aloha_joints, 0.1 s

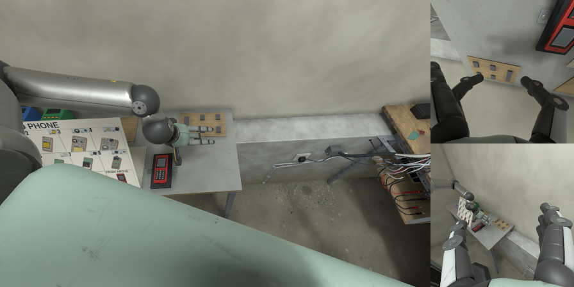R joints -21 60 61 129 -60 46 167, 400 -291 553, 42 90 -15, 91 -42 2, 126, tips 0 -75 145, 23 74 147, 0 74 147, -23 74 147. L joints 69 63 -97 132 -63 -48 82, 433 249 137, 44 1 -90, -35 92 -17, 66, tips 0 42 141, 23 -102 130, 0 -41 142, -23 -102 130. Torso joints 843. Base. Head 19 60. Camera 116 21 753, 47 16 -87, 32 -95 0
[1.204, 1.091, -1.695, 2.310, -1.095, -0.839, 1.434, 0.52, 0.000, 0.042, 0.141, 0.023, -0.102, 0.130, 0.000, -0.041, 0.142, -0.023, -0.102, 0.130, -0.372, 1.041, 1.072, 2.250, -1.042, 0.801, 2.918, 1.00, 0.000, -0.075, 0.145, 0.023, 0.074, 0.147, 0.000, 0.074, 0.147, -0.023, 0.074, 0.147, 0.843, 0.000, 0.000, 0.000, 0.330, 1.046]

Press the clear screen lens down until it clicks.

[1.189, 1.080, -1.695, 2.324, -1.058, -0.913, 1.422, 0.51, 0.000, 0.042, 0.140, 0.023, -0.103, 0.130, 0.000, -0.041, 0.142, -0.023, -0.103, 0.130, -0.372, 1.041, 1.071, 2.250, -1.041, 0.801, 2.917, 1.00, 0.000, -0.075, 0.145, 0.023, 0.074, 0.147, 0.000, 0.074, 0.147, -0.023, 0.074, 0.147, 0.843, 0.000, 0.000, 0.000, 0.329, 1.045]
